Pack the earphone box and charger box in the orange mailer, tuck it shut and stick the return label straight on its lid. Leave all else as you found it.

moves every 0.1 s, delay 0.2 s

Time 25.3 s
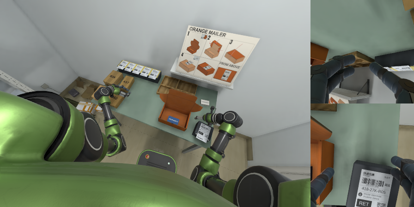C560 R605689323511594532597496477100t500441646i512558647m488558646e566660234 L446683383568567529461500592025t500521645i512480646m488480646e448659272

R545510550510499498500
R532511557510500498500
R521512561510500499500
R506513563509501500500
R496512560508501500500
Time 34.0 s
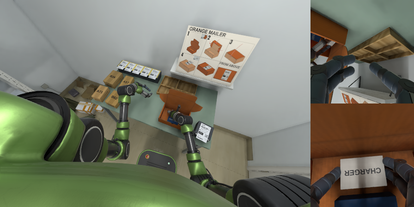C560 R549713344521584550592500461072t500455645i512544647m488544647e561660224 L500673373573568514481501598025t500521645i512480646m488480646e455660266

Rt500496500i500504500m500504500 L517495495
Rt500490500i500509500m500510500
R500495499t500492500i500507500m500511500 L502498499
R500489498m500511500
R499479497m500504500
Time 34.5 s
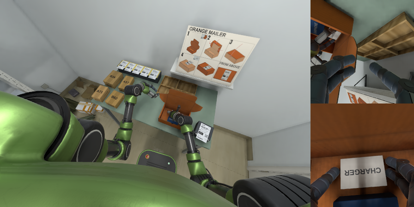C560 R549713344521584550592499462088t500447645i512552647m488552647e561660224 L506672372573567512484500599025t500521645i512480646m488480646e455660266

R498469494500501500500t500505500i500496500m500496500
R496460490500503500500m500491500
R495454487500503498500t500509500i500492500m500489500
R495455486501498493500t500512500i500489500m500489500
R497460486501490486500t500512500i500488500m500488500
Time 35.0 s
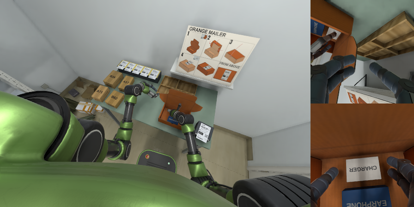C560 R547699342523584550591499460082t500451645i512549647m488549647e561660221 L506671372573567512484500599025t500521645i512480646m488480646e455660266

R498469487501481478500t500512500i500488500m500488500
R500476488501474473500t500512500i500488500m500488500
R500479489502470470500t500512500i500488500m500488500
R499478491503468469500t500512500i500488500m500488500
R498475494504467468500t500502500i500498500m500498500
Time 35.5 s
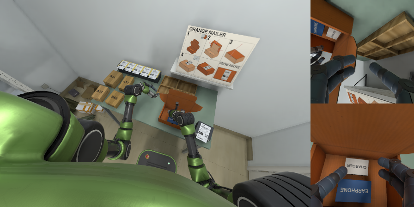C560 R547685336533572562594466490043t500470646i512530647m488531647e562660219 L506671372573567512484500599025t500521645i512480646m488480646e455660266

R498473497504467468500t500509497i500493498m500493498
R497470500504467469500t500501500i500499500m500498500
R495468502504467469500t500509498i500492498m500492498
R494465503505467469500t500500502i500498501m500498501 L500500499
R493465503505466469500t500503499i500497499m500497499
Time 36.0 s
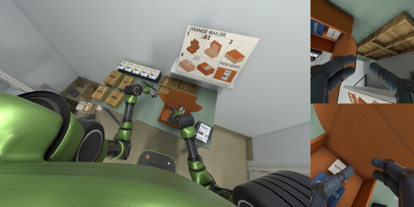C560 R546673336528554579568430524030t500477645i512524646m488524646e563660218 L506671372573567512484500599025t500521645i512480646m488480646e455660266

R493464504505466469500t500510497i500492498m500492498
R492463504505467469500t500498500i500500501m500499500
R492463504505467469500i500502501m500501501
R492464504504467469500
R493466504503467468500
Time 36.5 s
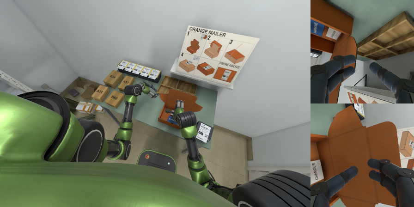C560 R542658339505540592512409539022t500480644i512520646m488520646e562660221 L506672372573567512484500599025t500521645i512480646m488480646e455660266

R493467503503468467500
R495470503502469467500
R496472502501469467500
R498475502500469466500
R500478502499469466500
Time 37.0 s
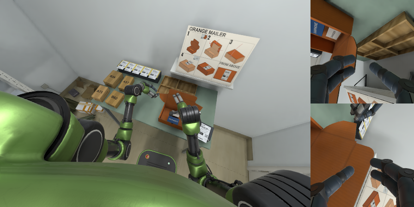C560 R539644341480540589451417527028t500477645i512522646m488522646e560660230 L506672372573567512484500599025t500521645i512480646m488480646e455660266

R502482503497470465500
R504485503495471465500
R505489503494471465500
R507491503492471465500
R509495504491471465500
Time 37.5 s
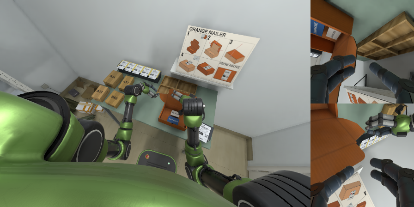C560 R540637342467559574411454497028t500477645i512522646m488522646e556659243 L506672372573567512484500599025t500521645i512480646m488480646e455660266

R511497505489472465500
R511499506488472466500
R511501507487472466500
R511502508486472467500
R511504509484472467500
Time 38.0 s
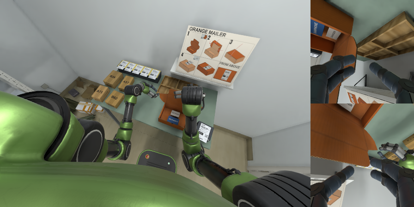C560 R544636344477584549408498461028t500477645i512522646m488522646e553655256 L506672372573567512484500599025t500521645i512480646m488480646e455660266

R510504511484472468500
R508505513483471469500
R506506514483471471500
R504507513484473473500
R503506511487478478500
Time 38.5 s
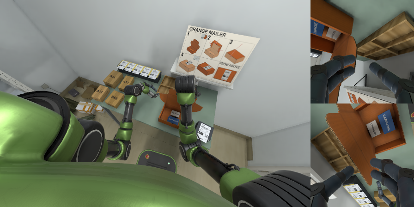C560 R549639349506597522439521424028t500477645i512522646m488522646e550651266 L506672371573567512484500599025t500521645i512480646m488480646e455660266

R502504507491484484500
R502502503
hold
R501500499500499499500
hold
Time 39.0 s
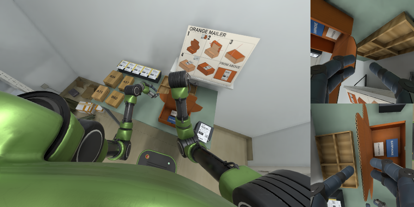C560 R550641352524596512462521410028t500477645i512522646m488522646e548649269 L506672371573567512484500599025t500521645i512480646m488480646e456660266

R500499499500500500500
hold
hold
L500499499
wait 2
R501503499 L500499499
R501507500
R502511500
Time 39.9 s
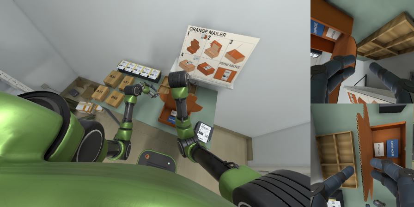C560 R550641352524596512463521410028t500477645i512522646m488522646e548649269 L506672371573567512484500599025t500521645i512480646m488480646e455660266

R503514500t500503500i500496500m500496500
R504514501i500495500
R504514501500499500500t500504500m500496500
R503511500t500504500i500495500m500496500
R502508500i500495500m500496500
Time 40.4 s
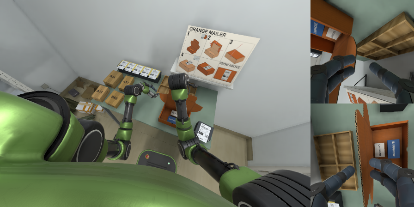C560 R551646353524596512463521410021t500480645i512518646m488518646e549651266 L506671372573567512484500599025t500521645i512480646m488480646e455660266

Rt500504500i500495500m500496500
R501501499i500495500m500496500
Rt500504500i500495500m500496500
Rt500504500i500495500m500496500
Ri500495500m500495500
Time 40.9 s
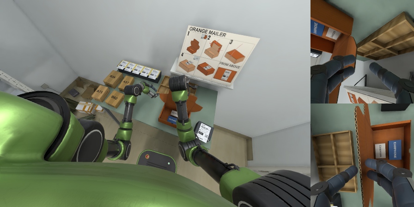C560 R551649353524596512463520409011t500484645i512512647m488513646e550652265 L506671372573567512484500599025t500521645i512480646m488480646e455660266

Rt500504501i500495500m500495500
Rt500504501i500495500m500495500
R500499499501500500500t500504500m500495500
R500499498503500499500t500504498i500496498m500497499
R499500496506500498500t500513493i500489494m500490495
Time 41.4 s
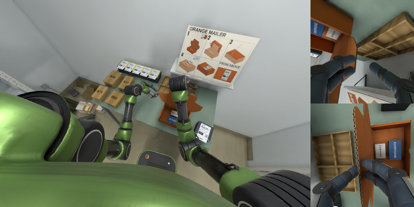C560 R552649353524596512463521409001t500489646i512507647m488508647e550652265 L506671372573567512484500599025t500521645i512480646m488480646e455660266

R498502493511500496500t500522487i500482490m500484491
R497503489515500494500t500523486i500481490m500482490
R496504487518500492500t500523487
R496505487520500491500
R496506487521500491500
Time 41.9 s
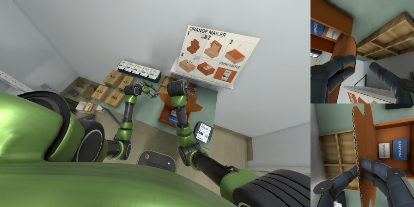C560 R551649351529592525465534413000t500491645i512505646m488506646e551656254 L506672371573567512484500599025t500521645i512480646m488480646e455660266

R496507487522500491500
R496509487522500492500
R496511488522500491500
R496513488521500491500
R497516488521500491500
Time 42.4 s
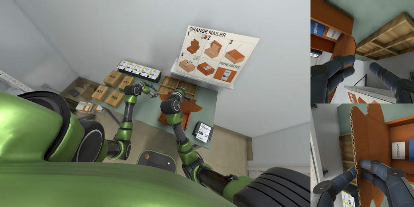C560 R549650347540576551471564429000t500490645i512504646m488506645e556660236 L506672372573567512484500599025t500521645i512480646m488480646e456660266

R497518488521500492500t500524486i500484492m500484493
R497520489521500492500
R498522491520500492500
R498522492519500492500
R499522493518500492500
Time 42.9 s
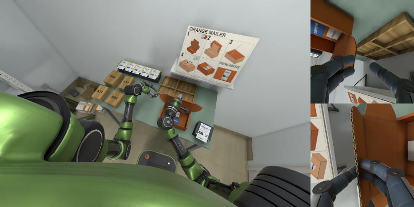C560 R547655343548551571480586453000t500490644i512504646m488505645e564660223 L506672372573567512484500599025t500521645i512480646m488480646e456660267

R499522494518500492500
R500522497518500492500
R501522499518500493500t500522488i500482490
R502522501517500493500
R502522502517500493500
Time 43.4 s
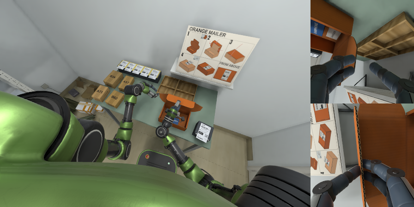C560 R546663341553523582491597478000t500491643i512505646m488505646e565660221 L506671372573567512484500599025t500521645i512480646m488480646e456660267

R503521504517500493500
R503519505516500493500t500516493i500484493m500488494
R503515505513500494500t500505498i500494498m500496498
R502511504509500496500t500499501i500500499m500501500
R502507502505500498500t500498500i500501499m500502500
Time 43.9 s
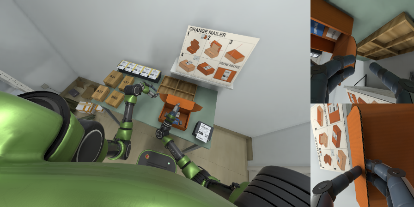C560 R547670342553496585501600503000t500492643i512507647m488505646e560660228 L506671372573567512484500599025t500521645i512480646m488480646e456660267

Rt500497500i500502499m500503500
Rt500498499i500504500m500504500
R500501499t500489500i500513500m500513500
R499501496t500488500m500512500
R497501492t500488501m500510500
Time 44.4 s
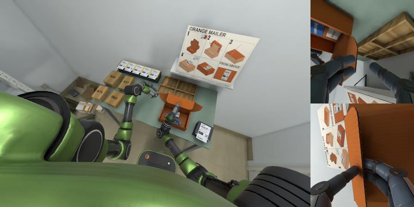C560 R547672343553489584504599510011t500483644i512512647m488511646e559660230 L506671372573567512484500599025t500521645i512480646m488480646e456660266

R494500485499501501500t500492500
R492499479498501504500t500497500i500499500m500499500
R497498474494503510500t500508499i500494499m500494499
R506496471489505517500t500519495i500487496m500488496
R518494470483506525500t500527491i500482493m500483493
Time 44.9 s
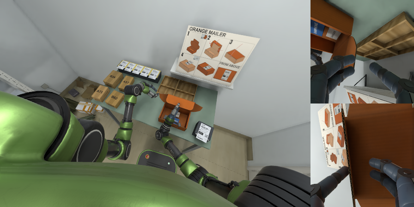C560 R545672338554492584502600508034t500468645i512520647m488519646e561660226 L506672372573567512484500599025t500521645i512480646m488480646e455660266

R527492471479507532500m500486494
R533492474476506535500t500496503i500511503m500511503
R536492478476506536500t500487507
R538493482477506535500t500486507
R540493486479506534500t500494502m500507502
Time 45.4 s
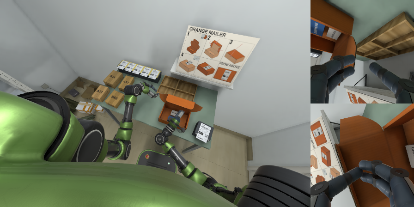C560 R554671326555538574461590482004t500488641i512509643m488509643e571659213 L506671372573567512484500599025t500521645i512480646m488480646e455660266

R542494490481505533500
R543495492485504531500
R544496493489503530500
R544496493492502528500
R544496495496501526500
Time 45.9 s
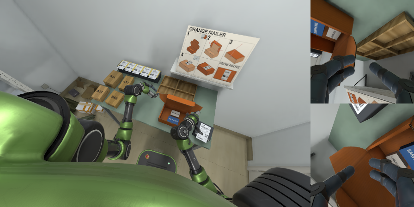C560 R572670321529579554422552465025t500478645i512520646m488520646e566657205 L506671372573567512484500599025t500521645i512480646m488480646e455660266

R543497498499499524500
R542498503503497522500
R540499510506495520500
R536500516508492518500
R530502522510490517500
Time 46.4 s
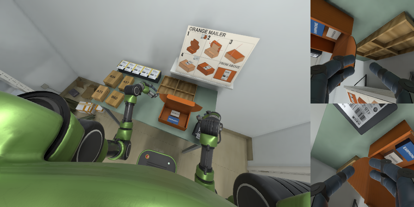C560 R590669320496586550409518462025t500478645i512520646m488520646e555658210 L506671372573567512484500599025t500521645i512480646m488480646e455660266

R520504525512487517500
R510506526513485516500
R502505522511486513500
R497504517509489509500
R496501510505494505500
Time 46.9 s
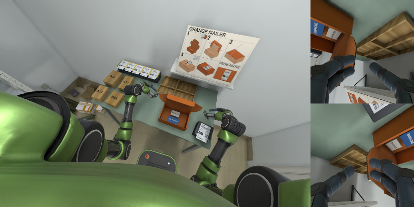C560 R599671330466573559415502448025t500478645i512520646m488520646e557660223 L506672372573567512484500599025t500521645i512480646m488480646e455660266

hold
hold
hold
R500500499
hold
hold
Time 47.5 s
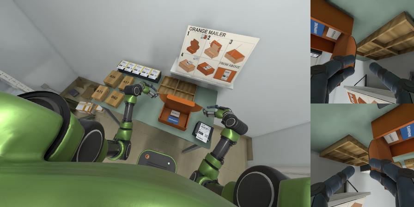C560 R598672334457567560419500442025t500478645i512520646m488520646e558660224 L506671372573567512484500599025t500521645i512480646m488480646e455660266

R497500500 L502500498
R493502501 L505502497
R488504504 L511504494
R484506506 L515506492
R481507507 L518507491501499500500
R481507507t500503500i500496500m500496500 L518507491t500496500i500503500m500503500
R483505506t500504500 L515506492i500504500m500504500
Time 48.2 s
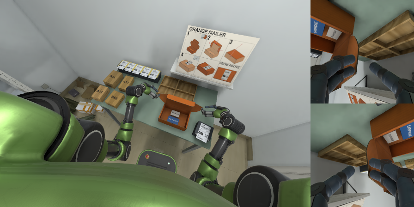C560 R593674336457567560419500442025t500478645i512520646m488520646e557660223 L511673370573567512483500599025t500521645i512480646m488480646e455660264

R488504504t500504500i500495500m500495500 L511503494t500495500
R493502502t500504500i500495500m500495500 L506501497t500495500i500504500m500504500
Rt500504500i500495500m500501500 Lt500495500i500504500m500504500
Rt500504500i500495500m500502500 Lt500495500i500504500m500504500
Rt500504500i500495500 Lt500495500i500504500m500504500
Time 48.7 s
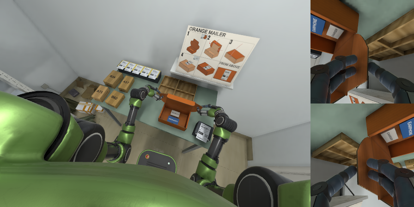C560 R588675338457567560419500442015t500483645i512515647m488515647e557660222 L515675368573567513483500599014t500515645i512484646m488484646e455660263

Rt500504500i500495500m500501500 Lt500495500i500504500m500504500
Rt500504500i500495500 Lt500501500i500504500m500499500
Rt500504500i500495500 Li500504501
Rt500504500i500496500 Li500504501
Rt500501500i500499500 Li500505500
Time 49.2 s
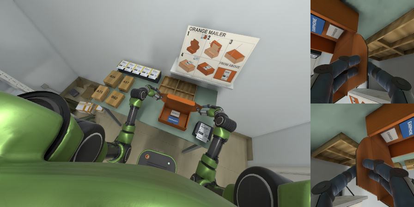C560 R588675338457567560419500442007t500489645i512508647m488518647e557660222 L515675368573567513483499599008t500512646i512490646m488486647e455660263

Rt500508496i500493497m500493498 Lt500495498i500503498m500503499
R498499497500502500500t500517491i500486493m500486495 L500500496500497500500t500486494i500509495m500511496
R496499495500506500500t500523486i500481489m500481492 L500500493500494500500t500478489i500515492m500517493
R492499491500512500500i500481489 L500500488500488500500t500478487i500516491m500519491
R489499488500517500500t500521488i500480489 L499499484500483500500t500480489m500518492
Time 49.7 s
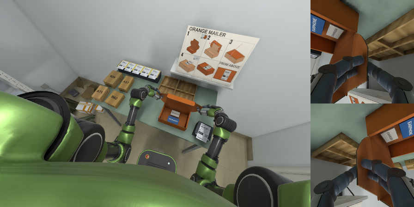C560 R588675338458567560418500443001t500492644i512506647m488514646e556660220 L515675367573567514481500598002t500510644i512495645m488487646e455660261

R486499486501521500500t500520489m500486494 L500499480500479500500i500516491
R484499486501523500500 L501499479500477500500i500516492
R481500487501523500500 L504500478500476500500
R480500489500523500500 L507500479500477499500
R479499492501521500500 L510500479501479499500
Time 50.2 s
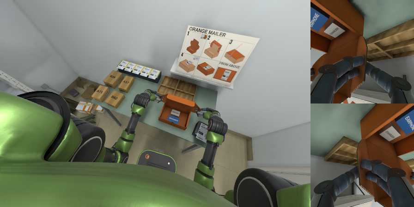C560 R584676333475567570406500467000t500493643i512505646m488511645e554658208 L515675361566567533456500590000t500508643i512496645m488490645e450660250

R478499494502518499500i500479489m500490496 L512499480502482499500i500517491m500513494
R477500495504513499500 L513500481503487498500
R476502496506508498500 L514502481505492497500i500519490m500510495
R476504496508503497500i500477487m500494497 L513504481508497497500
R477507495510501496500 L513507481511499496500i500521488m500508496
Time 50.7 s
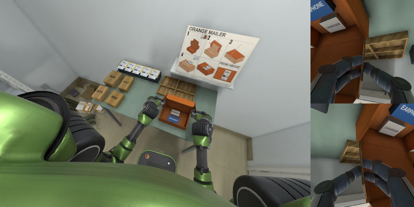C560 R576676330496566575400501494000t500493643i512507647m488507644e561657202 L519676353556565551433499574000t500508643i512493646m488494644e445659247

R478509494513499496500i500474485m500496498 L511509481513501494500
R480511493515499497500 L509511481513501492500i500525486m500505497
R484514491515498499500i500471483m500498499 L505514482511502490500
R487516489515497502500i500473485 L503515483509503488500m500504498
R489517488514496504500 L500517483507504487500i500527484
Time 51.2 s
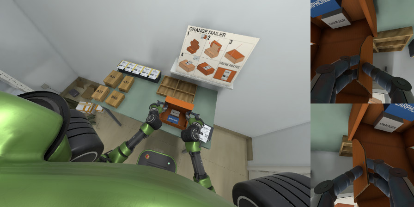C560 R568679328501552586400506498000t500492643i512510648m488506643e567654195 L522679347559552563430493571000t500509643i512490647m488496643e436657242

R490519487513496505500i500472484m500498500 L498519484506504487500
R493520487511496505500t500520490i500469482 L496520486505504488500
R495521488510496503500 L495521488505504491500
R498521489508497502500 L494521490504503493500t500481491i500528483m500505498
R500520490506497501500 L493519492503503495500t500486494i500521489m500504499
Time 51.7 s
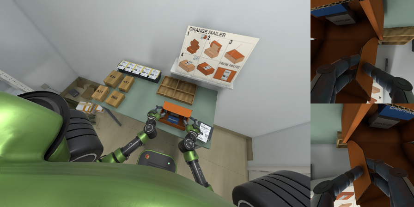C560 R566685323498533595400501497000t500493643i512510649m488508644e571651188 L520685341567532567430499571000t500508643i512490648m488494644e429654237

R501516491503498500500t500518491i500470481m500495498 L494516494502502497500t500495499i500507497m500502500
R500512493502498500500 L495512496502502498500t500502500i500498500m500499500
R499508496t500515493i500470481m500494497 Lt500504500i500497500m500499499
Lt500505500i500496499m500497499
Lt500504501i500495500m500496500
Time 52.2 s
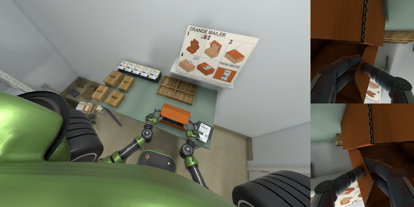C560 R566691319495524597400500495000t500495642i512509648m488509645e571649185 L518691339571524567431500573001t500509643i512489648m488493645e427653235

L499501500t500506501i500492499m500494501
L497500496t500517502i500486499m500485502
Ri500470481m500492497 L494500492t500513502i500495499m500492502
L488498483499501501500t500520502i500490500m500486502
L483497476498501502500t500508501i500496500m500493501
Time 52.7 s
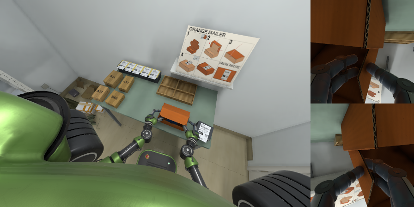C560 R566691319495523597400500495000t500496642i512509648m488509645e571649185 L517692338571524566432500573024t500522644i512479647m488483645e426653235

Rt500514494i500469480 L482489471495504504500t500511500i500488500m500486500
L483482471492506506500t500514500i500482500m500481500
L489471475490508508500t500521500i500476500m500475500
L495463482490509509500t500519500i500478500m500477500
L502456493490509510500t500511500
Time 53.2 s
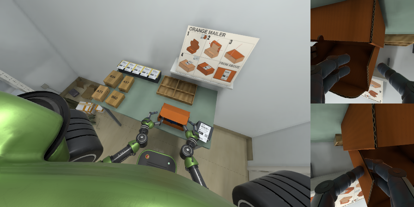C559 R566691319495523597400500495000t500495642i512509648m488509645e571649185 L510687326573534560436502577068t500545646i512460647m488460647e415646227

Rt500513494i500469479 L508454503491508510500
L514458513491508511500
L519464521490509512500
L524473526488511514500
Rt500513495i500468478 L528480527486513515500
